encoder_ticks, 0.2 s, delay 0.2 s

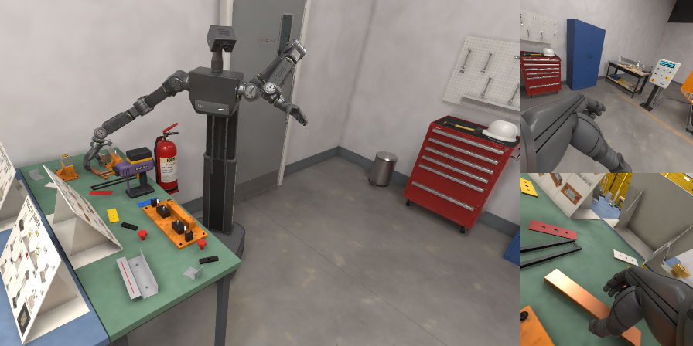R joints -15 50 13 58 81 -38 -27, 340 -621 40, -2 14 -99, 93 -35 -7, 48, tips 13 9 105, 17 70 105, 3 70 106, -10 70 102, -23 72 92. L joints 11 142 -18 141 -115 77 12, 364 482 515, 69 37 -61, 49 -87 2, 81, tips 13 10 103, 18 -89 104, 3 -89 105, -11 -90 102, -24 -88 86. Torso joints 931. Base. Camera 1787 525 1009, -87 -11 -49, -18 98 10
1880,2620,2200,2706,2971,1617,1746,48,13,9,105,17,70,105,3,70,106,-10,70,102,-23,72,92,2176,3666,1838,3655,744,2920,2182,81,13,10,103,18,-89,104,3,-89,105,-11,-90,102,-24,-88,86,931,0,0,2048

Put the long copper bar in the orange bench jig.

1926,2596,2182,2649,2977,1626,1693,49,13,9,105,17,70,105,3,70,106,-10,70,102,-23,73,92,2176,3666,1838,3655,744,2920,2182,81,13,10,103,18,-89,104,3,-89,105,-11,-90,102,-24,-88,86,931,0,0,2048
